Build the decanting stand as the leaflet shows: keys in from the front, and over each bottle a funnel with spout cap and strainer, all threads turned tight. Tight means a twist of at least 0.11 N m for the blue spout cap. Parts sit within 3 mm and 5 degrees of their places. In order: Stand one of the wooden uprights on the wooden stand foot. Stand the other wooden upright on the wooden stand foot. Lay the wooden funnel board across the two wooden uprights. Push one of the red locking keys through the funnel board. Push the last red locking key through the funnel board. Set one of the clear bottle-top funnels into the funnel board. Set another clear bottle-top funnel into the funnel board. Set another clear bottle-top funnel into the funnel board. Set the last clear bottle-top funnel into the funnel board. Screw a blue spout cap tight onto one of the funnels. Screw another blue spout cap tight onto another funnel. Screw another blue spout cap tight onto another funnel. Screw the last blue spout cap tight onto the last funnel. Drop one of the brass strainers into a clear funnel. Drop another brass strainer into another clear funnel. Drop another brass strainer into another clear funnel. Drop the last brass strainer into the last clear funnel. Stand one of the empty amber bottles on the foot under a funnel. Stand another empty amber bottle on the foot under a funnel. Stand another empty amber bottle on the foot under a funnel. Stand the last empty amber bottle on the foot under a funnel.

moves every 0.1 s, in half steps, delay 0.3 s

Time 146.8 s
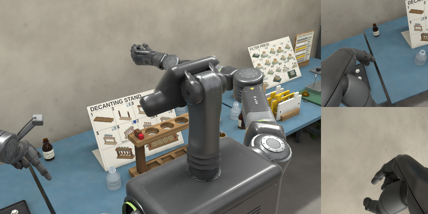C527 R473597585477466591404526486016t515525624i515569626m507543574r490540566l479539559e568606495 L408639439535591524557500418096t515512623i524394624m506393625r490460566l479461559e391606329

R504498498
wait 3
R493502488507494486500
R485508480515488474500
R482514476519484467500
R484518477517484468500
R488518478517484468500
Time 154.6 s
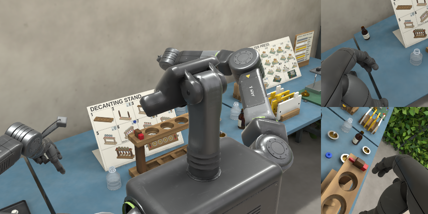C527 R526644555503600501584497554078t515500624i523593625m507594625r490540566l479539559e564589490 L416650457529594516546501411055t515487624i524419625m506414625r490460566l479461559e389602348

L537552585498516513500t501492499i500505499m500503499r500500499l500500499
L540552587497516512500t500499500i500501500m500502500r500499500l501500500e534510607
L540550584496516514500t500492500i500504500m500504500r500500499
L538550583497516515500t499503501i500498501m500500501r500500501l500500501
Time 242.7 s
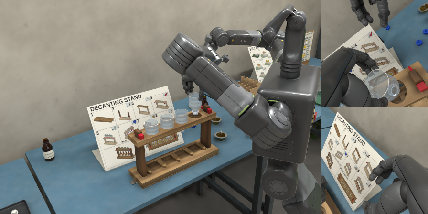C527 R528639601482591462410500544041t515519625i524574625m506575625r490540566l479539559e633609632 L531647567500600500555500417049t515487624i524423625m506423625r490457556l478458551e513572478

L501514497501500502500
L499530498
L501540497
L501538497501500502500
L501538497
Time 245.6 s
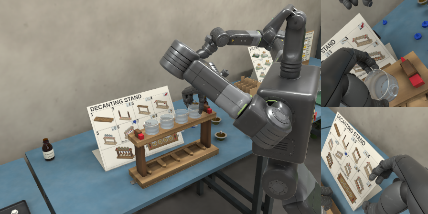C527 R528639601482591462410500544041t515519625i524574625m506575625r490540566l479539559e633609632 L530662567499600500555501417060t515492624i524417625m506417625r490458556l478458551e511578484

Lr500500502l500500502
L500486496r500500502
L500464496
L492448479r500500502l501500501
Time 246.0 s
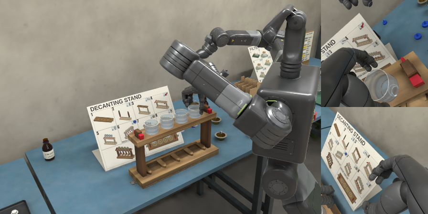C527 R528639601482591462410500544041t515519625i524574625m506575625r490540566l479539559e633609632 L530662567499600500555501417072t515497624i524410625m506410625r490459563l478460556e511578484

L477448454e494472440
L461458428e486474415
L454468413l500501501e482486402
L451476408e481496395
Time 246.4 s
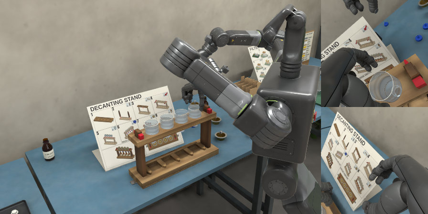C527 R528639601482591462410500544041t515519625i524574625m506575625r490540566l479539559e633609632 L530657566499600500555501417072t515497624i524410625m506410625r490459565l478460558e511575480

L449478407e485500389
L451478411e492504390
L456480417e498510398
L461482428e502514411
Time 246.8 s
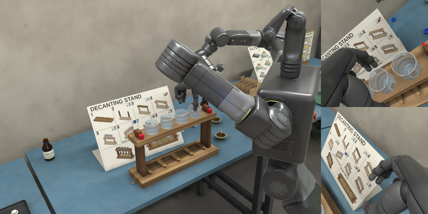C527 R528639601482591462410500544041t515519625i524574625m506575625r490540566l479539559e633609632 L521650550498600501556502417072t515497624i524410625m506410625r490459566l479461559e508572460

L469484444e503512431
L482490464e503508458
L492496484
hold
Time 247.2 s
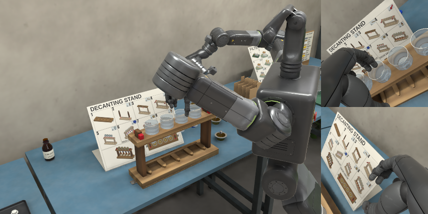C527 R528639601482591462410500544041t515519625i524574625m506575625r490540566l479539559e633609632 L512646533499600501555502417072t515497624i524410625m506410625r490459566l478461560e507574439

hold
hold
Li499499500m500501500
Lt500503500i497495500m499512498
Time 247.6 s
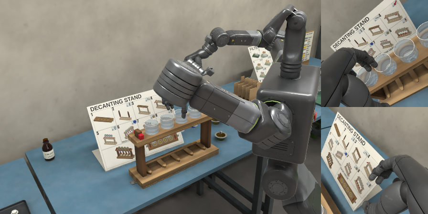C527 R528639601482591462410500544041t515519625i524574625m506575625r490540566l479539559e633609632 L509645529499600501555501417072t515497624i524410625m506410625r490459566l478461560e507575433

Lt500509500i495489500m498534482
Lt500513499i493487499m499541463
Lt500511498i494490498m501531454
hold
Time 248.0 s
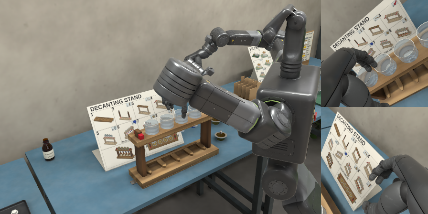C527 R528639601482591462410500544041t515519625i524574625m506575625r490540566l479539559e633609632 L509645529499600500555501417072t515498624i523409625m506413625r490459566l478461560e507575433

hold
Lt500501500
Lm500500499
hold
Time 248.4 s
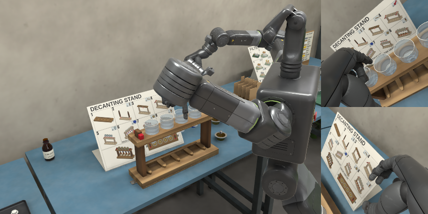C527 R528639601482591462410500544041t515519625i524574625m506575625r490540566l479539559e633609632 L509645529499600500555501417071t515511623i516395624m506456578r490459566l478461560e507575433

Rt500497500i499505501m500495498
Rt500488501i497515502m499481487
Rt500477500i494524500m499473471
Rt500474498i493525497m500476457
Rt500481497i494517496
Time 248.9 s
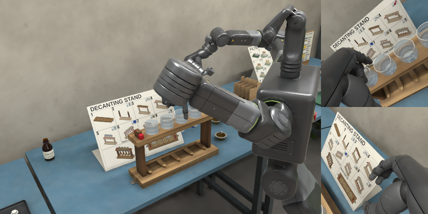C527 R528639601482591462410500544042t515517625i524577626m506572624r490540566l479539559e633609632 L509645529499600500555501417071t515512623i515395624m506456575r490459566l478461560e507575433

Rt500490498m501499483
Rm500500492
hold
Rm500499497
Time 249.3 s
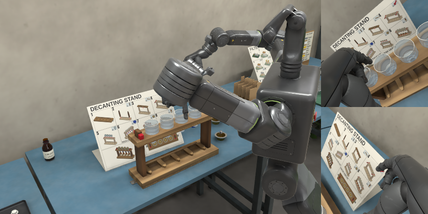C527 R528639601482591462410500544069t515490623i516605624m506544580r490540566l479539559e633609632 L509645529499600500555501417071t515512623i515395624m506456575r490459566l478461560e507575433

hold
R502508504504502498500t500510501i500488502 Lt500489501i500505501
R504526516508506494500t500511501i500482502 Lt500484501i500511501
R505546529513510487500t500512501i500483502 Lt500485501i500512501
R507562541520514481500t500512500i500487500 Lt500487500i500509499
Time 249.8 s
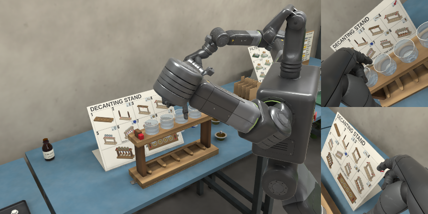C527 R528639601482591462410500544072t515488623i515606623m506544574r490540566l479539559e633609632 L509645529499600500555501417071t515512623i515395624m506456575r490459566l478461560e507575433

R508574547525516478500t500513500i500488500 Lt500487500i500509499
R509578549525518478500t500512500i500489500 Lt500494500i500511500
R509580549525518478500t500512500i500488500 Lt500495500i500506500
R508580552527518478500t500511500i500488500e468500503 Lt500497500i500505500
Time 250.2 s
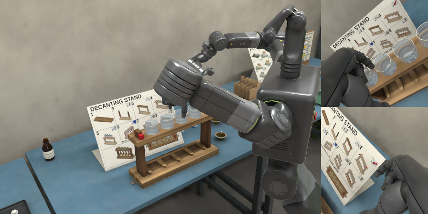C527 R529648607487595471413503550048t515502624i515586626m506544574r490540566l479539559e632610632 L509645529499600500555501417047t515495624i515409626m506456575r490459566l478461560e507575433

R507580550527516478500t500509500i500494500e463500503 Lt500499500
R508580552527516478500t500509500i500495500e456506502 Lt500495500i500507500m500500498r500500498l501500499
R509580549525518478500t500501500i500496499e453510501 Lt500501500i500501500m500500499r500501500l501500500
R509580549525518478500t501505499i501490498m500500498r500501498l500500499e448510499 Lt500496500i500505500r500500499
